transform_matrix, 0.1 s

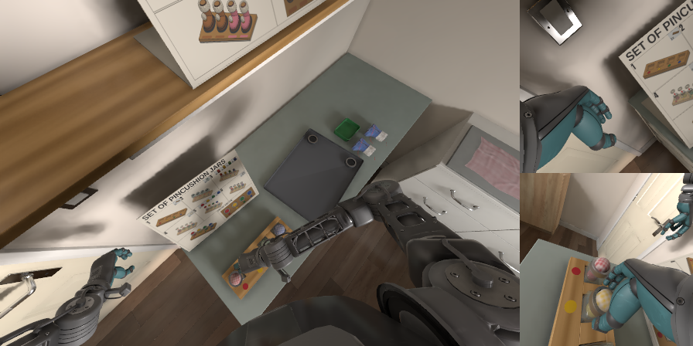R 148 42 85, 1 0 -100, 0 100 0, 65, tips 15 6 125, 24 87 126, 6 87 126, -10 40 66. L 296 428 209, 0 2 -100, -96 -28 -1, 29, tips 15 -25 124, 24 -69 125, 6 -69 126, -10 -40 66. Base. Head -19 69. Camera 213 -19 871, 34 -12 -93, -33 -94 0
right matrix: -1.000 -0.004 0.015 0.148 -0.004 1.000 -0.002 0.042 -0.015 -0.002 -1.000 0.085; gripper: 0.065; thumb: 0.015 0.006 0.125; index: 0.024 0.087 0.126; middle: 0.006 0.087 0.126; ring: -0.010 0.040 0.066
left matrix: 0.279 -0.960 0.003 0.296 -0.960 -0.279 0.020 0.428 -0.018 -0.009 -1.000 0.209; gripper: 0.029; thumb: 0.015 -0.025 0.124; index: 0.024 -0.069 0.125; middle: 0.006 -0.069 0.126; ring: -0.010 -0.040 0.066
base: 0.000 0.000 0.000
head: -0.335 1.199

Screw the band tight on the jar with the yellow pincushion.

right matrix: -0.981 -0.194 0.005 0.149 -0.194 0.981 -0.002 0.042 -0.004 -0.003 -1.000 0.085; gripper: 0.060; thumb: 0.015 0.009 0.125; index: 0.024 0.084 0.126; middle: 0.006 0.083 0.126; ring: -0.010 0.040 0.065
left matrix: 0.279 -0.960 0.003 0.296 -0.960 -0.279 0.020 0.429 -0.018 -0.008 -1.000 0.209; index: 0.023 -0.069 0.126
base: 0.000 0.000 -0.001
head: -0.334 1.199
